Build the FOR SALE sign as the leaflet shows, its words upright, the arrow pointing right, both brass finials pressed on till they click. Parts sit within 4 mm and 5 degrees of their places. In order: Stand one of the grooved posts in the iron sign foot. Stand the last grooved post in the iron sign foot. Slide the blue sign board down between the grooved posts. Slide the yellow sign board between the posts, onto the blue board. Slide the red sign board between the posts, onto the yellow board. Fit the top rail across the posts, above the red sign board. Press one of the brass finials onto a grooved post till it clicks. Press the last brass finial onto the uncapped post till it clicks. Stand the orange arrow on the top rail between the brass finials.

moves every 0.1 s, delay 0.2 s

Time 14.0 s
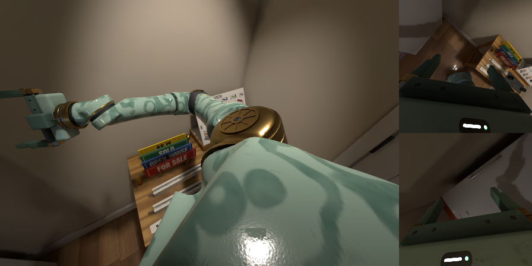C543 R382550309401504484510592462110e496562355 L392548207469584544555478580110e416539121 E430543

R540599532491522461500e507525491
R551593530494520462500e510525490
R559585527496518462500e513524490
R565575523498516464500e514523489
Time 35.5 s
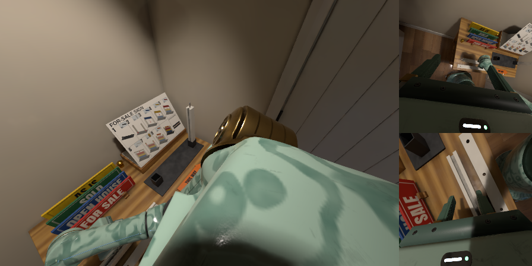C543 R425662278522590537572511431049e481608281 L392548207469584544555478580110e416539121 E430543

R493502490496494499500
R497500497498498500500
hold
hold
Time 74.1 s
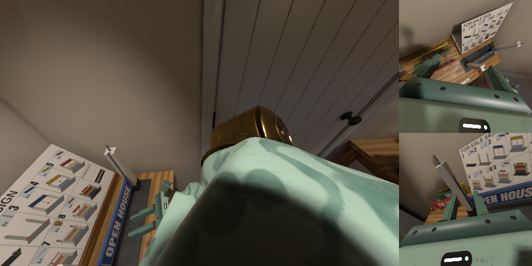C543 R447617271409518464468524592035e568599282 L392548208470584544556478580110e415539122 E430543

E600514
E626518
E647520
E663523
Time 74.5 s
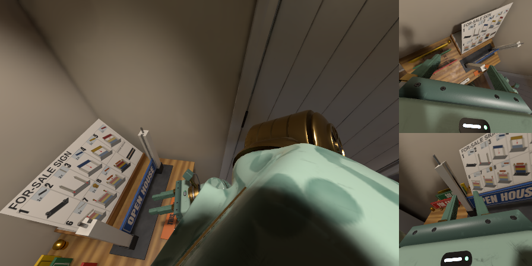C546 R462616285402518492497524597035e581598259 L391547240484584551577478560110e388538151 E447545

E673524
E674524
E670523
E658522
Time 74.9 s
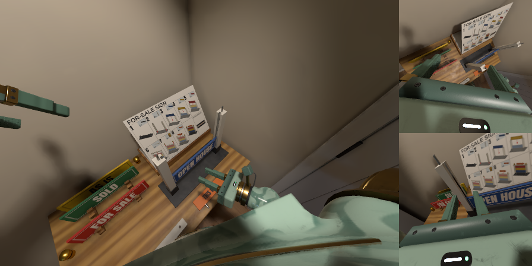C550 R499614296414518547551524583035e585596209 L415545298515584552597478508110e364537225 E481550

E639519
E615516
E587512
E555508
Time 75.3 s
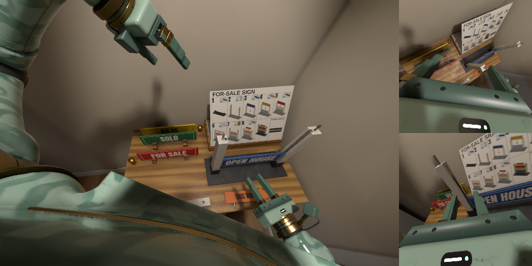C556 R541612281463518591592524532035e553594160 L477543336544584531580478445110e392535312 E520555

hold
hold
hold
hold
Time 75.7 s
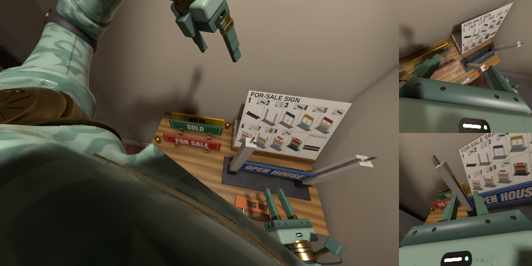C558 R555611266493518598597524503035e529593147 L510542338551584516560478423110e422534341 E538558

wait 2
L498509502501502500460
L496520504502505501460
L495533509502508502460
L496543514502510503467
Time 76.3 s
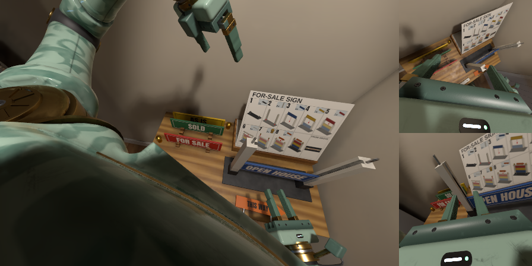C558 R555611266493518598597524502035e529593147 L511544338552584515559478422095e421534341 E538558

L497549516503512503500
L498551517503512503500
L497551517503512503500
L497553517503512503500
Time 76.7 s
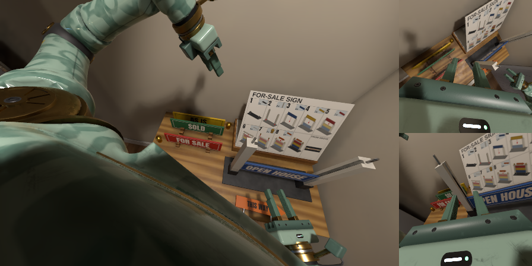C558 R555611266493518598597524502035e529593147 L510558342550586512550482415037e415541338 E538558

L497552517503512503500
L497551517503512503500
L497551517503512502500
L497552517503512502500
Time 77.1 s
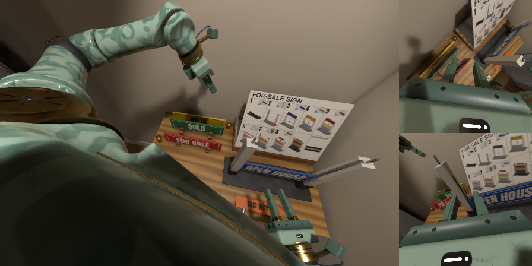C558 R555611266493518598597524502035e529593147 L508582351548588506533488406037e412547335 E538558

L498551517503512502500
L498552517503513502500
L498552517502512502500
L498552517502512502500
